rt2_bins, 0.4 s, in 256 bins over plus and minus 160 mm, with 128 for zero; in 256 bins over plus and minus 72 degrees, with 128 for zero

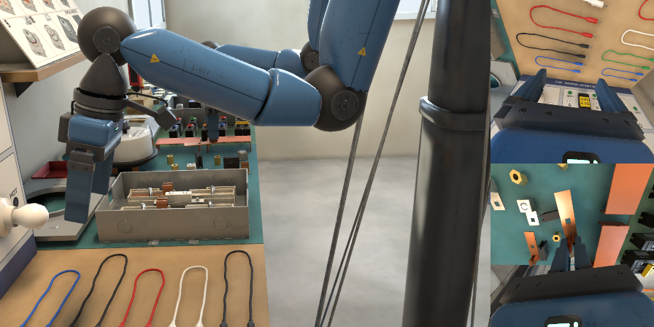R 395 -400 79, 0 -1 -100, 20 -98 1, 14. L 526 305 203, 24 5 -97, -1 100 5, 94. Base. Camera 303 926 475, 0 -94 -35, -100 1 -3

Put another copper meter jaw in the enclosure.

0 131 177 159 128 128 180 255 128 128 128 128 128 128 0 128 128 128
